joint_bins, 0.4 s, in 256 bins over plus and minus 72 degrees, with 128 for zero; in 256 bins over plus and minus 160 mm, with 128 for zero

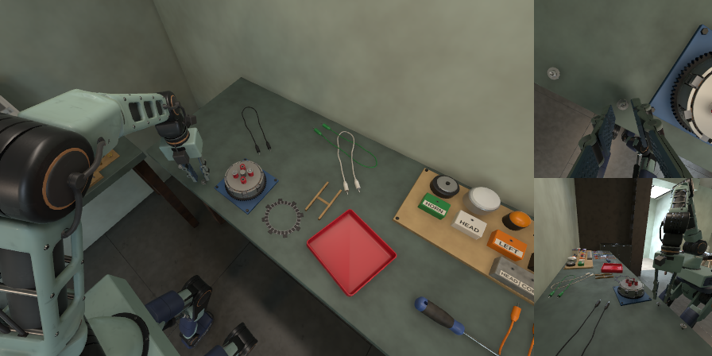R joints 1 33 39 104 -25 53 3, 449 231 56, -1 0 -100, 72 -70 0, 28. Torso joints 301. Base. Camera 316 -253 689, 35 41 -84, 66 -75 -9

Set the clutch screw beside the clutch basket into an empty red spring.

127 129 127 128 127 127 128 52 128 128 128 128
